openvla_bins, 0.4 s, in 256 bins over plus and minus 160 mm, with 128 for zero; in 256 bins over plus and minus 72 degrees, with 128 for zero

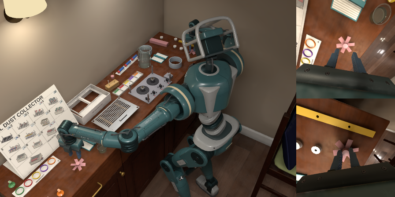R 329 -368 2285, 3 72 70, 100 3 -7, 21. L -369 285 1547, 3 71 70, 94 21 -26, 39. Base. Camera 1359, -4 -72 -70

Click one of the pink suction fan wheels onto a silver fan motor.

128 120 121 128 128 128 1 128 128 128 128 128 128 90 128 128 128
